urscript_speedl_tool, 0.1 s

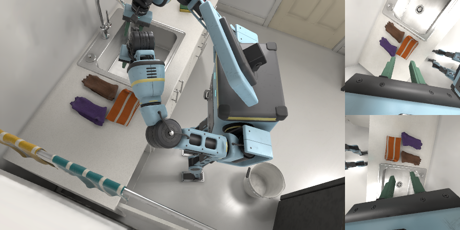R -115 836 775, -30 94 -17, -95 -30 2, 40. L -110 840 611, -27 94 21, 96 28 -2, 38. Base. Camera 2173, 7 90 43, 100 -7 0

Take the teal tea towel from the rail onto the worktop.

speedl(in_tool([-0.018, 0.046, -0.211, 0.05, 0.05, -0.27]), a=5) # right
rq_move(162) # right
speedl(in_tool([0.073, -0.009, -0.205, 0.07, -0.06, -0.25]), a=5) # left
rq_move(155) # left
set_base([0.000, 0.000, 0.00])
